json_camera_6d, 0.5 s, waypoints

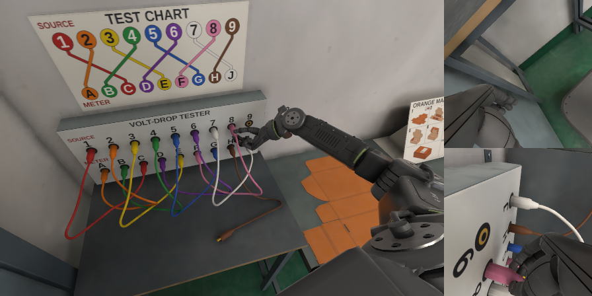R 49 -49 724, -95 -23 20, -5 77 64, 9, tips 8 29 103, 19 52 106, 4 50 105, -9 36 47, -19 35 43. L -232 614 496, 9 88 46, 37 40 -84, 81, tips 13 10 103, 18 -89 104, 3 -90 105, -11 -90 102, -24 -88 86. Base. Head -26 47. Camera 1575, 0 -69 -73
{"right": {"position": [0.049, -0.049, 0.724], "rotation": [0.303, -0.595, 0.744, -0.052, 0.769, 0.637], "gripper": 0.009, "thumb": [0.008, 0.029, 0.103], "index": [0.019, 0.052, 0.106], "middle": [0.004, 0.050, 0.105], "ring": [-0.009, 0.036, 0.047], "little": [-0.019, 0.035, 0.043]}, "left": {"position": [-0.232, 0.614, 0.496], "rotation": [0.924, -0.245, 0.293, 0.371, 0.397, -0.839], "gripper": 0.081, "thumb": [0.013, 0.010, 0.103], "index": [0.018, -0.089, 0.104], "middle": [0.003, -0.090, 0.105], "ring": [-0.011, -0.090, 0.102], "little": [-0.024, -0.088, 0.086]}, "base": [0.000, 0.000, 0.000], "head": [-0.449, 0.820]}

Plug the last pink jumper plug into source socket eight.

{"right": {"position": [0.047, -0.051, 0.724], "rotation": [0.311, -0.596, 0.740, -0.056, 0.766, 0.641], "gripper": 0.000, "thumb": [0.014, 0.049, 0.097], "index": [0.018, 0.039, 0.102], "middle": [0.004, 0.040, 0.101], "ring": [-0.009, 0.036, 0.047], "little": [-0.018, 0.035, 0.043]}, "left": {"position": [-0.233, 0.612, 0.498], "rotation": [0.924, -0.245, 0.293, 0.371, 0.394, -0.841], "gripper": 0.081, "thumb": [0.013, 0.010, 0.103], "index": [0.018, -0.089, 0.104], "middle": [0.003, -0.090, 0.105], "ring": [-0.011, -0.090, 0.102], "little": [-0.024, -0.088, 0.086]}, "base": [0.000, 0.000, 0.001], "head": [-0.448, 0.820]}
